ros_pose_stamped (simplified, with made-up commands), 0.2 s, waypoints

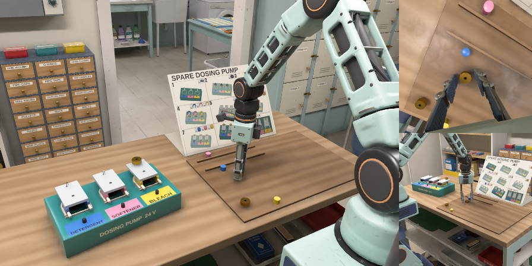R 518 -38 33, 0 1 -100, 71 -71 -1, 45. Base. Camera -208 512 635, 78 -43 -46, -47 -88 3
pose: {position: {x: 0.5178, y: -0.0385, z: 0.0329}, orientation: {x: -0.924, y: -0.383, z: -0.001, w: 0.003}}
gripper: {position: 0.0451}
base: {forward: 0.0000, left: 0.0000, turn_left: 0.000}

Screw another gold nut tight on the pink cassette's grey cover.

pose: {position: {x: 0.5175, y: -0.0387, z: 0.0334}, orientation: {x: -0.925, y: -0.381, z: -0.001, w: 0.003}}
